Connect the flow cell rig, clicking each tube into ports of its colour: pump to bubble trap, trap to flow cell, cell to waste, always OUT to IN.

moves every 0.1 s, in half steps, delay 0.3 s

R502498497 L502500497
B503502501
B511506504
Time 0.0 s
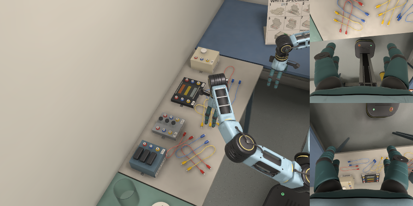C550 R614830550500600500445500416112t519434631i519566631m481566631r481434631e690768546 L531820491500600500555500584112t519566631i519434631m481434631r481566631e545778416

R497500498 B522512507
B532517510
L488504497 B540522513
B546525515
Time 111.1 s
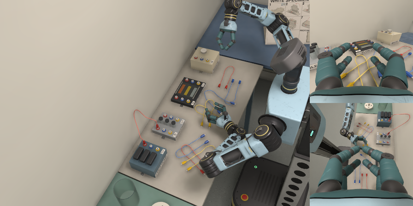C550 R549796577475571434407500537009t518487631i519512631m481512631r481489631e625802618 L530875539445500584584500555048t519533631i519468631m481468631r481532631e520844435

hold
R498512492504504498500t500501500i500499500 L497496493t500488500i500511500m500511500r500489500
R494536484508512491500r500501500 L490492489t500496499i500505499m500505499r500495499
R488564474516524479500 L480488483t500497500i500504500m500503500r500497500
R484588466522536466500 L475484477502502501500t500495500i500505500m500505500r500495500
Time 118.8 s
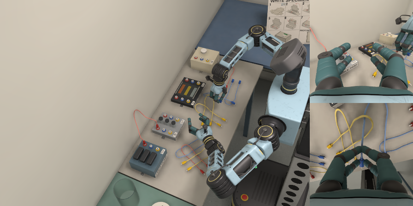C550 R539875559494600496570507571000t518496631i519505632m481511630r481490630e600811611 L506864516461500592592500539048t519532631i519468631m481468631r481532631e526821402

R520448525476442527500 L526510533500492500500
R520448525478444531500 L526510533500492500500
R522448526482444536500 L527510532500492500500
R523446524484446540500 L528510530500490500500
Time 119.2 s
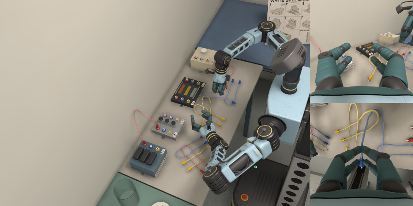C550 R541865563489596476541527587000t518496631i519505632m481511630r481490630e613811616 L510866522458500591591500542048t519532631i519468631m481468631r481532631e522825409

R524446525488446545500 L531510529500490500500e487526551
R524444525490448548500 L532512528499490502500
R529442525497450553500 L535514527499492502500
R531440527503450554500 L535514527500492500500
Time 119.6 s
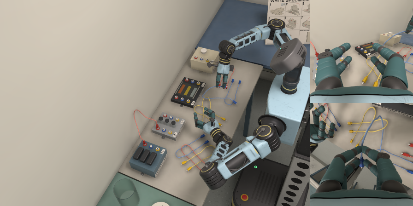C550 R545856567481589460505542591000t518496631i519505632m481511630r481490630e626811619 L514868527453500588588500547048t519532631i519468631m481468631r481532631e520830416

R532436528509452556500 L538516526500492500500
R536434530516454557500 L540518526500492500500
R537430531519458555500 L545518526500494500500
R537430531522464552500 L545518526
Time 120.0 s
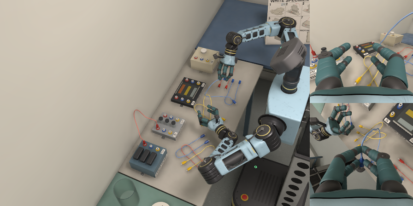C550 R549846571469581450466540585000t518496631i519505632m481511630r481490630e639810619 L519870532449500586586500551048t519532631i519468631m481468631r481532631e518835424

R530444524521476542500 L536516521
R522460514517488530500 L525510513
R511460505510496518500 L513506506
R504452500
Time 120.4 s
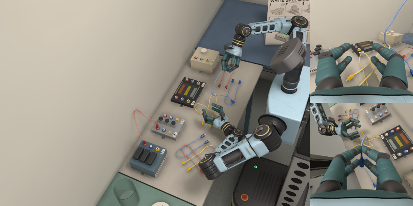C550 R554834577456574448436515576000t518496631i519505632m481511630r481490630e653808616 L526874537445500584584500555048t519532631i519468631m481468631r481532631e519842432

R501442498
R501440498
R501438498
R502440497
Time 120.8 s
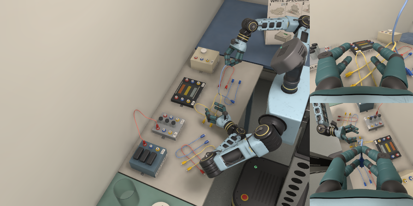C550 R557826579449571451431500573000t518496631i519505632m481511630r481490630e659807614 L529875539445500584584500555048t519532631i519468631m481468631r481532631e520844435

R500444496
R500448496
R499450497
R501452498
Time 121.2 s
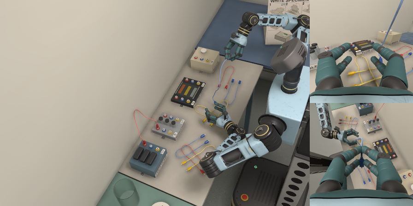C550 R557816579449571451431500573000t518496631i519505632m481511630r481490630e655806615 L529875539445500584584500555048t519532631i519468631m481468631r481532631e520844435

R502454497
R502456497
R502458497
R502460497
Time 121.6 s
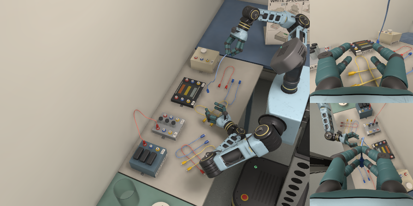C550 R557808579449571451431500573000t518496631i519505632m481511630r481490630e651805616 L529875539445500584584500555048t519532631i519468631m481468631r481532631e520844435

R500464496
R500470496
R499478497
hold
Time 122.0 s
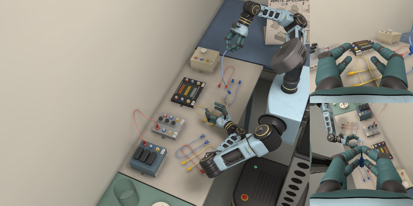C550 R557801579449571451431500573000t518496631i519505632m481511630r481490630e648804617 L529875539445500584584500555048t519532631i519468631m481468631r481532631e520844435

hold
R502498497
hold
hold
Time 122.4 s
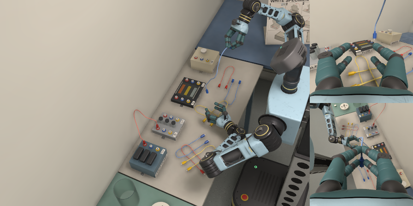C550 R557797579449571451431500573000t518496631i519505632m481511630r481490630e645803618 L529875539445500584584500555048t519532631i519468631m481468631r481532631e520844435

hold
hold
R502500494 L500500496
R500500493e501494498
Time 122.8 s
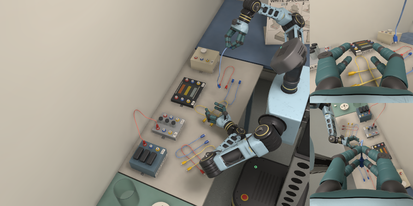C550 R557797579449571451431500573000t518496631i519505632m481511630r481490630e645803618 L529875539445500584584500555048t519532631i519468631m481468631r481532631e520844435

hold
hold
hold
hold
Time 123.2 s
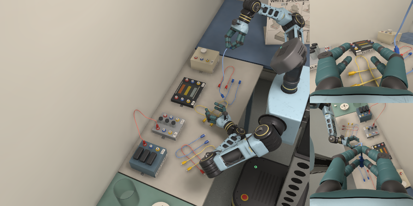C550 R557797579449571451431500573000t518497631i519505632m481511630r481490630e645803618 L529875539445500584584500555048t519532631i519468631m481468631r481532631e520844435

hold
Rt500529478i500459462m500460469r500540468
Rt500524483i500465471m500466477r500534476
Rt500518489i500472480m500473485r500527484
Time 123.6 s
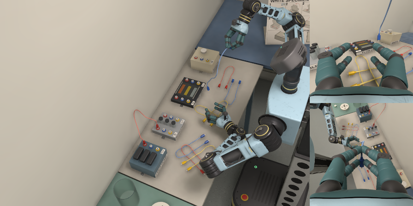C550 R557797578449571451431500573000t518497631i519505632m481511630r481490630e646802617 L529875539445500584584500555048t519532631i519468631m481468631r481532631e520844435

Rt500511493i500481487m500482491r500519491
Rt500504497i500491494m500491496r500509496
Rt500501499i500497498m500496499r500504499
Rt500501499i500497498m500496499
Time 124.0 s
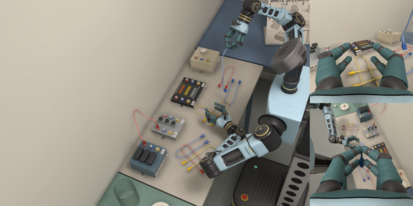C550 R557797578449571451431500573000t518497630i519506632m481512630r481490630e646802617 L529875539445500584584500555048t519532631i519468631m481468631r481532631e520844435

hold
Rt500501499r500505498
hold
hold
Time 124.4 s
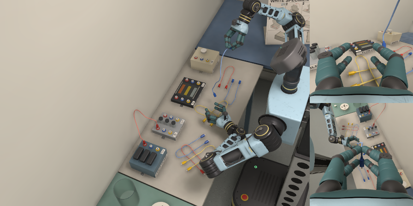C550 R557797578449571451431500573000t518495630i519507631m481513631r481489631e646802617 L529875539445500584584500555048t519532631i519468631m481468631r481532631e520844435

hold
hold
hold
hold
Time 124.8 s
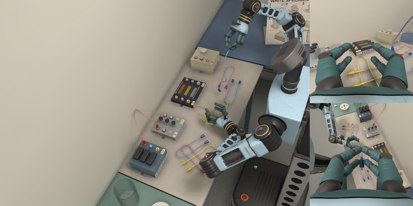C550 R557797578449571451431500573000t518494630i519507631m481513631r481489631e646802617 L529875539445500584584500555048t519532631i519468631m481468631r481532631e520844435

hold
hold
hold
hold
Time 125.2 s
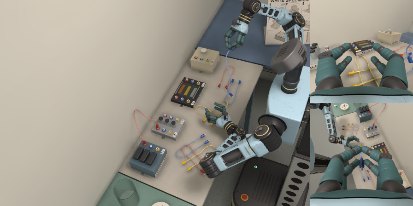C550 R557797578449571451431500573000t518494630i519507631m481513631r481489631e646802617 L529875539445500584584500555048t519532631i519468631m481468631r481532631e520844435

hold
hold
hold
hold
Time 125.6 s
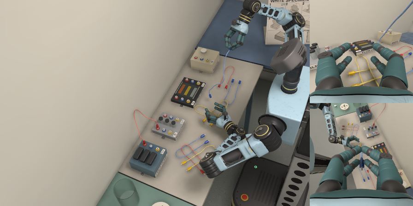C550 R557797578449571451431500573000t518494630i519507631m481513631r481489631e646802617 L529875539445500584584500555048t519532631i519468631m481468631r481532631e520844435

hold
hold
hold
hold
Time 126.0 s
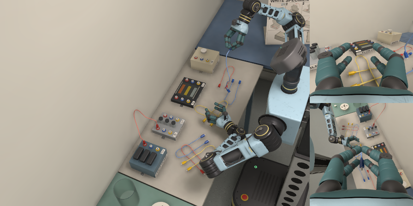C550 R557797578449571451431500573000t518494630i519507631m481513631r481489631e646802617 L529875539445500584584500555048t519532631i519468631m481468631r481532631e520844435

Rt500500499
hold
Rt500497501i500502501m500498502r500501502
Rt500497501m500498501
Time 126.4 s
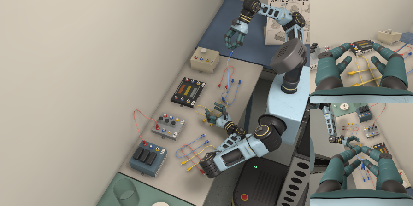C550 R557797578449571451431500573000t518494630i519507631m481510630r481492630e646802617 L529875539445500584584500555048t519532631i519468631m481468631r481532631e520844435

Rm500497501r500502501
Rt500500501i500500501m500496500r500503500
Ri500499500m500496500
Rt500502500i500498500
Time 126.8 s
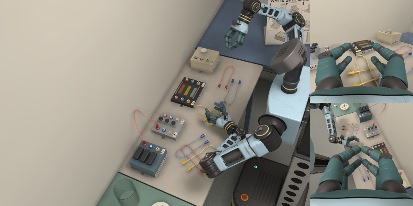C550 R557797578449571451431500573000t518491630i519508631m481508631r481493631e646802617 L529875539445500584584500555048t519532631i519468631m481468631r481532631e520844435

R498500496t500500499i500499499m500497499
R492500495t500512493i500480488m500478487r500522487
R480498490t500523485i500465473m500463472r500537472
R466498486t500528480i500460463m500457460r500543460
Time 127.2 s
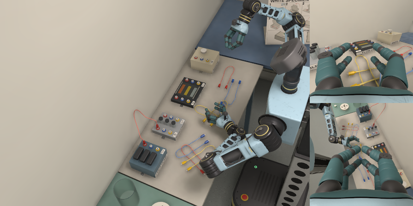C550 R557797578449571451431500573000t518492631i519507632m481507632r481493632e646802617 L529875539445500584584500555048t519532631i519468631m481468631r481532631e520844435

R451498483t501521486i500467473m500463470r500537470
R440500478t501515490i500475481m500471478r500529478
R430500476t500509495i500483489m500479486r500521486
R425498473t500502499i500492495m500488493r500512493
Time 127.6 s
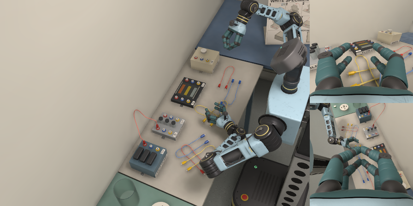C550 R553797577449571451431500573000t518495628i519504629m481505631r481496631e643802618 L529875539445500584584500555048t519532631i519468631m481468631r481532631e520844435

R425498473t500496501i500502500m500498498r500502498
R425498473i500502500m500498498r500501498
R432498476m500498498
R440498478t500506497i500490495m500488493r500512493
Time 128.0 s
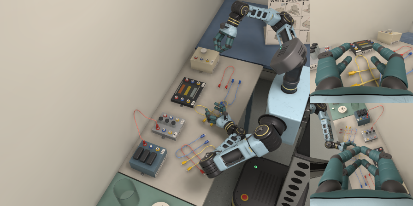C550 R541797574449571451431501572000t518493629i519504629m481506631r481495631e631801619 L529875539445500584584500555048t519532631i519468631m481468631r481532631e520844435

R453500484t500519490i500473482m500472480r500528480
R467500488t500527481i500463466m500462463r500538463
R481498493t500521487i500471476m500469473r500531473
R492498495t500514492i500479484m500476482r500524482 L501498498
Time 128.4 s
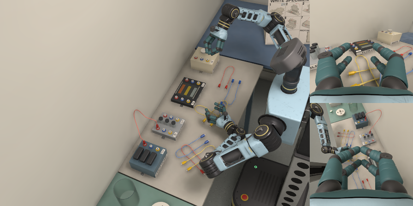C550 R530797571449571451431501572000t519491629i519505628m481506630r481494630e619799617 L529875539445500584584500555048t519532631i519468631m481468631r481532631e520844435

Rt500508496i500487491m500485490r500515490
Rt500501499i500496497m500494496r500506496
Rt500495502i500504502m500503501r500497501
Ri500504502
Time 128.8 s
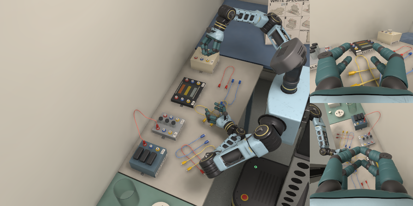C550 R526797569449571451431500573000t519493627i519503628m481505628r481495628e615798616 L529875539445500584584500555048t519532631i519468631m481468631r481532631e520844435

hold
Rt500508497i500489495m500489494r500511494
Rt500521489i500472480m500472480r500528480
Rt500528481i500463466m500463465r500537465
Rt500522485i500469473m500468472r500532472
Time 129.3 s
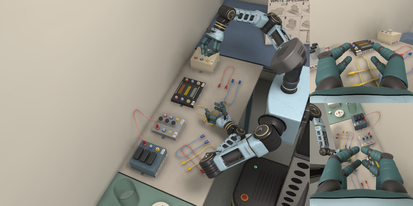C550 R525797569449571451431500573002t519489629i519507629m481508629r481492629e615799616 L529875539445500584584500555048t519532631i519468631m481468631r481532631e520844435

Rt500516490i500477482m500475481r500524481
Rt500510495i500484489m500483489r500517489
Rt500503498i500493495m500491495r500509495
Rt500497501i500502500m500499500r500501500
Rt500495502i500506502m500502502r500497502
hold
Rt500506498i500491496m500490495r500510495
Rt500520489i500473482m500472480r500528481
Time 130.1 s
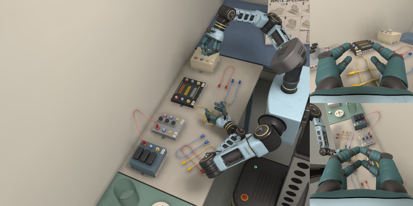C550 R525797569449571451431500573000t519491628i519504627m481506627r481494627e615799616 L529875539445500584584500555048t519532631i519468631m481468631r481532631e520844435

Rt500529481i500463467m500463465r500537466
Rt500522485i500470474m500468471r500532472
Rt500516490i500477483m500475480r500525480
Rt500510494i500485490m500483488r500517488
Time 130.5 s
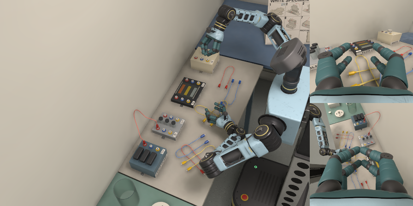C550 R525797569449571451431500573000t519492628i519503626m481505628r481495627e615799616 L529875539445500584584500555048t519532631i519468631m481468631r481532631e520844435

Rt500504498i500493496m500490495r500509495
Rt500498502i500503502m500499501r500500501
Rt500495502i500507503m500502502r500497502
Rt500496502
Rt500507497i500491495m500489494r500510494
Rt500521489i500472481m500472480r500528480
Rt500529480i500463467m500463465r500537466
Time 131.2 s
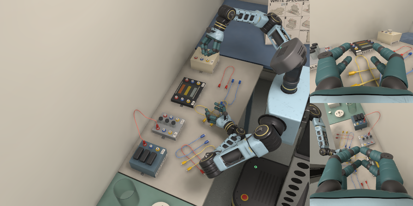C550 R525797569449571451431500573000t519490629i519505627m481507629r481493628e615799616 L529875539445500584584500555048t519532631i519468631m481468631r481532631e520844435

Rt500522485i500470475m500468472r500532473
Rt500516490i500477483m500475481r500524481
Rt500510495i500485491m500483489r500517489
Rt500504498i500494496m500491495r500509495
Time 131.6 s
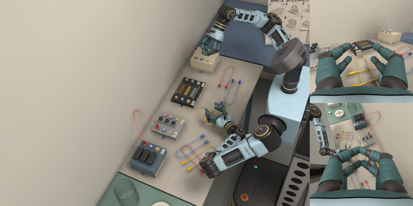C550 R525797569449571451431500573000t519493627i519502626m481505627r481495627e615799616 L529875539445500584584500555048t519532631i519468631m481468631r481532631e520844435

Rt500498501i500503501m500499500r500501500
Rt500495502i500507503m500502502r500497502
Rt500496502r500498502
Rt500502500i500498500m500497499r500503499
Rt500516492i500478487m500478486r500522486
Rt500527483i500464472m500465470r500535471
Rt500525483i500467471m500465468r500534469
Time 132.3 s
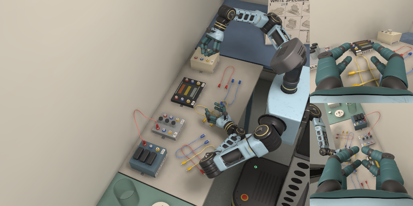C550 R525797569449571451431500573004t519488630i519508628m481508629r481492628e615799616 L529875539445500584584500555048t519532631i519468631m481468631r481532631e520844435

Rt500518489i500474480m500472477r500527478
Rt500513493i500482487m500480485r500520486
Rt500506497i500490494m500487492r500512493
Rt500500501i500499499m500495498r500504498
Rt500495502i500506503m500502502r500497502
hold
Rt500499500i500501500m500497499r500502500
Rt500515492i500480487m500479486r500520487
